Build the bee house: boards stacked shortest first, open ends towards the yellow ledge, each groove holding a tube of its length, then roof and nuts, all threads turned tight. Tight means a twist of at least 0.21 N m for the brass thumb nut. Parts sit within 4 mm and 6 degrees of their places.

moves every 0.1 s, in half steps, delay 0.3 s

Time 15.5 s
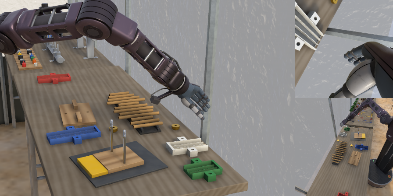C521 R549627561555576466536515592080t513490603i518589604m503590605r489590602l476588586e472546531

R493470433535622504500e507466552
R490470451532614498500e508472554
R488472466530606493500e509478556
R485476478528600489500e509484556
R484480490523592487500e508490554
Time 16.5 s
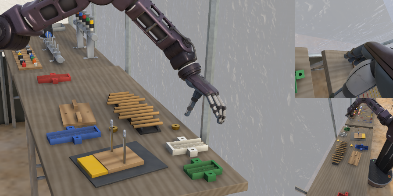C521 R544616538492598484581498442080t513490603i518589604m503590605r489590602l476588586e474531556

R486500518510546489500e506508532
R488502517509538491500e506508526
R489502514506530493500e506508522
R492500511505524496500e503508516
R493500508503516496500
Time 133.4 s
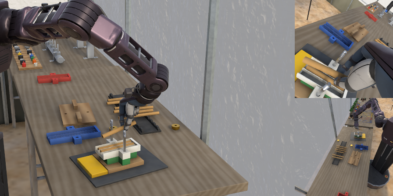C521 R489638556483598491449499586001t513529605i513549606m505538553r492536547l482535543e466552526

hold
hold
hold
hold
R500500504
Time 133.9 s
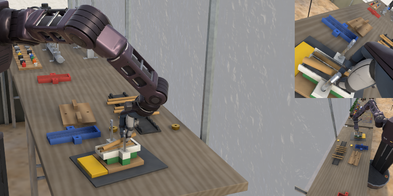C521 R489643557484598491449500586001t513529605i513549606m505538553r492536547l482535543e467554527

hold
hold
R498498505
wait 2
R498510501
R498520501
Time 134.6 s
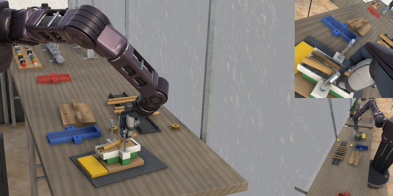C521 R489643557484598491449500586001t513529605i513549606m505538553r492536547l482535543e467554527

R497526504
R497522504t502510497i502491497
R499514503t501503499i501497499
Rt500499500i500501500
Rt500497500i499503500
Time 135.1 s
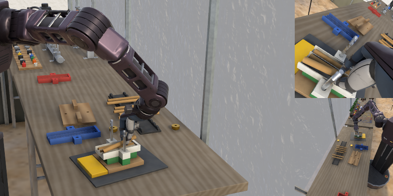C521 R489647557483598491449500586001t513529605i513549606m505538553r492536547l482535543e468557528

Rt500495500i499505500
Rt500494499i499506499m500498503r500500503l500499503
Rt500496500m500499503r500499503
Ri500502500m500499506r500498506l501498505
Rm500500505r500500503l500500503
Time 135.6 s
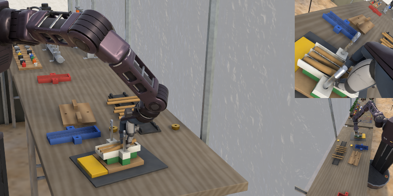C521 R489648557484598491449500586007t513525605i513553606m505538553r492536547l482535543e469557528

Rt500501500m500500503r500500503
Ri500499500m500500502r500500502l500500501
Rm500500502l500500501
Rr500500502
Rm500500502l500500501
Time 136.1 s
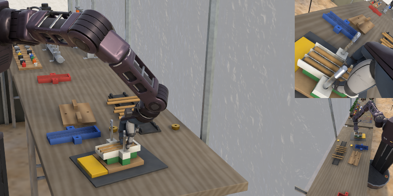C521 R489648557484598491449500586010t513523605i513556606m505536560r492534554l482534548e469557528

R498492501r500500501
R498480501
R497460504e488480493
R497440504e481472489
R497428504
R498424501
R498434501
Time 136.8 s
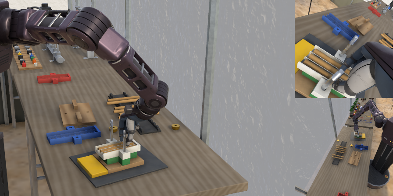C521 R489643557484598491449500586010t513523605i513556606m506536562r492534555l482534549e466553527

R499450503
R499470503e498480505
R499486503
hold
hold
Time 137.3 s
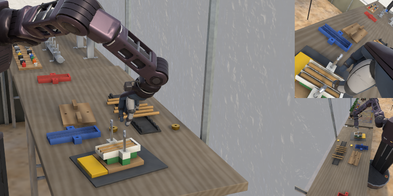C521 R489628557484598491449500586010t513523605i513556606m506536562r492534555l482534549e462544526

hold
B503502500
B513509500
B526518499
R494496511498500501500 B537526499
B544531499
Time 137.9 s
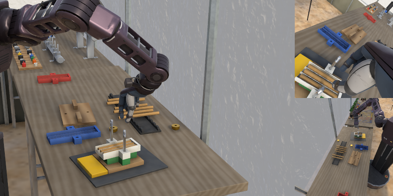C521 R489627558483598491449499586010t513523605i513556606m506536562r492534555l482534549e461544528

B547533500
B544531499
B536525499
B524517500
B512508500
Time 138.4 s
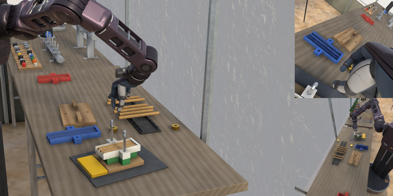C521 R480627582483598490450500586010t513523605i513556606m506536562r492534555l482534549e452543554

hold
hold
hold
R495498504
hold
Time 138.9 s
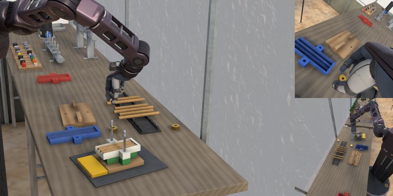C521 R477627592483598490450500586010t513523605i513556606m506536562r492534555l482534549e450544561

hold
hold
hold
hold
hold
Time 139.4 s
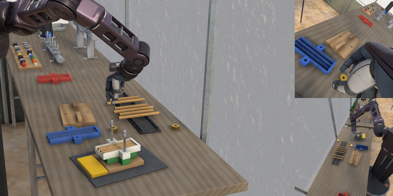C521 R477627592483598490450500586010t513523605i513556606m506536562r492534555l482534549e450544561

Re506494508
Re516476525
Re526464541
Re530460550
Re531466552
Re530468554
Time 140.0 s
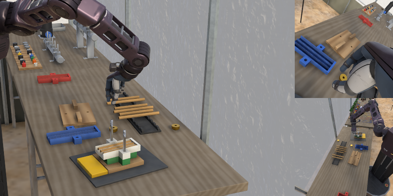C521 R477627592483598491450500587010t513523605i513556606m506536562r492534555l482534549e452540565

Re530474554
Re531480556
Re529484557
Re529488557
Re528492560
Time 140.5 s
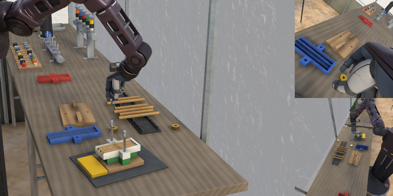C521 R477627592483598490450500587010t513523605i513556606m506536562r492534555l482534549e459532578

Re528496560
Re527502558
Re527506558
Re525510559
Re525514559
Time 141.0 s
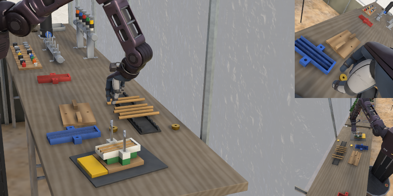C521 R477627592483598490450500587010t513523605i513556606m506536562r492534555l482534549e465530592

Re525518557
R495500509t500491500i500509500e517514545
R489500523t500479500i500521500e505500524
R478502543501502497500t500474500i500525500e493486514
R468504568503504496500
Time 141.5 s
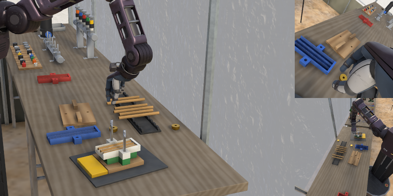C521 R477627592483598490450500586010t513523605i513556606m506536562r492534555l482534549e471532606

R458508590503506496500
R454508604502506495500
R453510606502506495500
R451510607502506495500
R453512606503506496500
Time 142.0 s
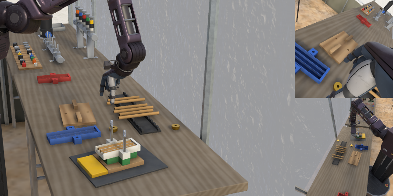C521 R470629606485599492452500588050t513496605i513582606m506536562r492534555l482534549e468526610

R453510606505506496500
R453512606505506496500
R451510607505506496500
R451512607502506495500
R452512609502506495500
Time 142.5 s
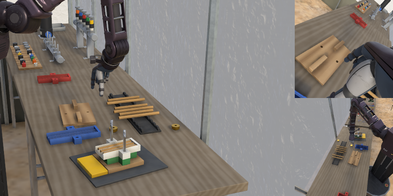C521 R459631632489599494456500590051t513496605i513582606m506536562r492534555l482534549e466524612

R454512608504506494500
R454512608505506496500
R453512606505504496500e546630465
R451512607503504496500e544666475
R453510606503504496500
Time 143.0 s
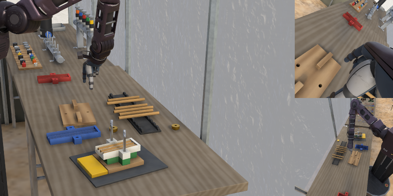C521 R448635658493600496461501592051t513496605i513582606m506536562r492534555l482534549e473536607

R459510597503506496500
R465510590
R461512591501504497500
R455514601501502497500
R450514605501502497500
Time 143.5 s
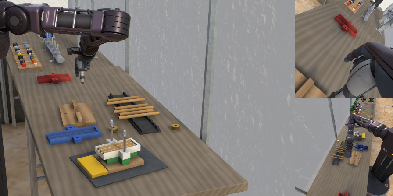C521 R438637683495600498464500593051t513496605i513582606m506536562r492534555l482534549e477585605

R449512608501502497500
R450512605501502497500e453548613
R452512604501502497500e460522607
R452512604503502496500e456514603
R452512604503504496500
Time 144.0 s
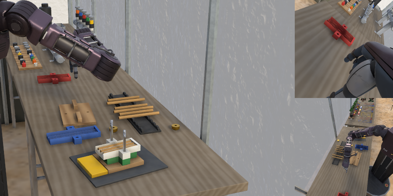C521 R427640708496600498466500594051t513496605i513582606m506536562r492534555l482534549e465611631

R452512604
R452512604
R452514604501502497500
R454516604503504496500
R458524595
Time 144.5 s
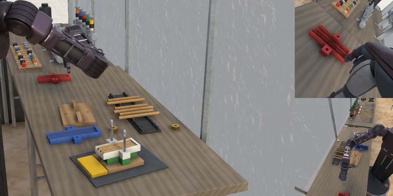C521 R416643734498600499467501594051t513496605i513582606m506536562r492534555l482534549e452614656

R464536583
R475544556502502499500
R488542526
R496532506
hold
